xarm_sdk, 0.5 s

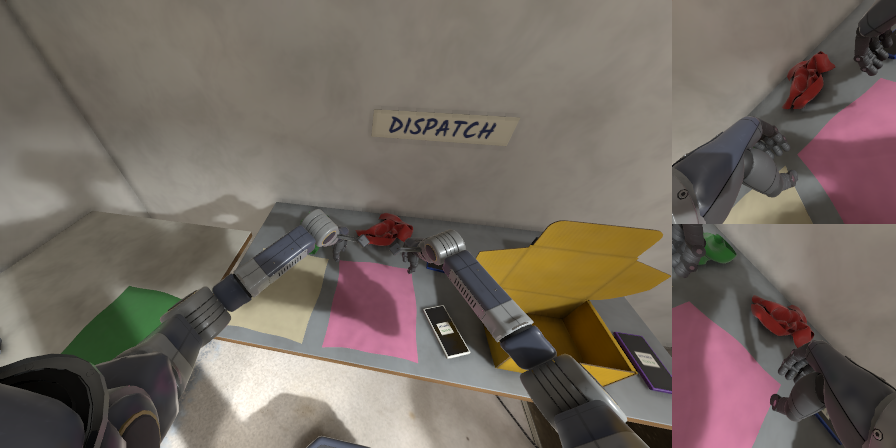R 640 -130 63, 0 0 -100, 98 18 0, 30, tips 15 24 124, 21 69 125, 4 70 126, -12 70 122, -28 72 109. L 627 94 89, 0 0 -100, -99 15 0, 30, tips 15 -24 124, 21 -69 125, 4 -69 125, -12 -70 122, -27 -72 109. Base. Head 10 42. Camera 117 14 684, 73 13 -67, 17 -98 0
right.set_servo_cartesian([639.7, -129.8, 62.6, -179.9, 0.1, 100.3])
right.set_gripper_position(269)
right.move_thumb(15.1, 24.1, 124.4)
right.move_index(21.0, 69.2, 124.9)
right.move_middle(4.1, 69.8, 125.6)
right.move_ring(-12.4, 69.9, 121.7)
right.move_little(-27.6, 71.7, 109.0)
left.set_servo_cartesian([626.5, 93.7, 89.5, 180.0, 0.2, -98.7])
left.set_gripper_position(266)
left.move_thumb(15.1, -24.2, 124.4)
left.move_index(21.0, -68.9, 125.5)
left.move_middle(3.9, -69.5, 125.2)
left.move_ring(-12.4, -69.6, 121.7)
left.move_little(-27.3, -71.8, 109.2)
base.move(0.0, 0.0, 0.0)
head.move(10.0, 42.1)

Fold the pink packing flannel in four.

right.set_servo_cartesian([641.4, -130.6, 48.8, -179.9, 0.2, 100.5])
right.set_gripper_position(267)
right.move_thumb(14.7, 23.9, 124.2)
right.move_index(20.9, 69.4, 124.9)
right.move_middle(4.1, 69.7, 125.7)
right.move_ring(-12.5, 70.3, 121.8)
right.move_little(-27.6, 72.0, 108.8)
left.set_servo_cartesian([639.6, 81.7, 52.0, 180.1, 0.4, -99.7])
left.set_gripper_position(264)
left.move_thumb(15.2, -23.9, 124.5)
left.move_index(20.9, -69.3, 124.6)
left.move_middle(4.1, -69.3, 125.9)
left.move_ring(-12.5, -69.5, 121.7)
left.move_little(-27.2, -72.0, 109.4)
